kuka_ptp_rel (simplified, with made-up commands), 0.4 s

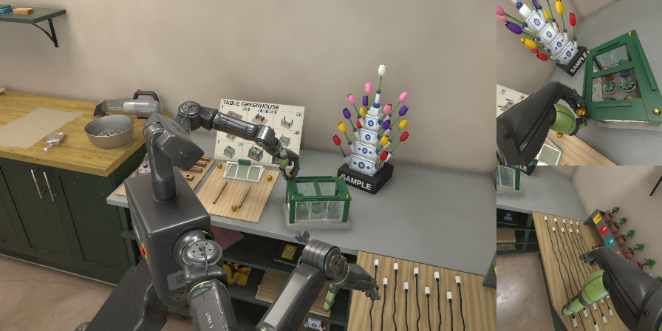R joints 90 105 -62 127 -88 78 -156, 333 -418 255, 0 0 -100, 100 0 0, 96, tips 15 -12 123, 21 106 124, 4 106 125, -13 107 122, -28 104 102. L joints 114 48 -116 100 71 -58 62, 570 233 164, 1 1 -100, -100 -4 -1, 14, tips 18 -32 124, 25 -63 126, 5 -59 124, -10 -43 55, -22 -42 50. Torso joints 368. Base. Camera -181 -924 1065, 38 76 -53, 89 -45 -1

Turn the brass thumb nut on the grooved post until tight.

L: GRIP(20.8)
L: SET_thumb({thumb_x 10.1, thumb_y 24.7, thumb_z 8.1})
L: SET_index({index_x 3.3, index_y -19.6, index_z 5.6})
L: SET_middle({middle_x -1.2, middle_y -11.5, middle_z 3.3})
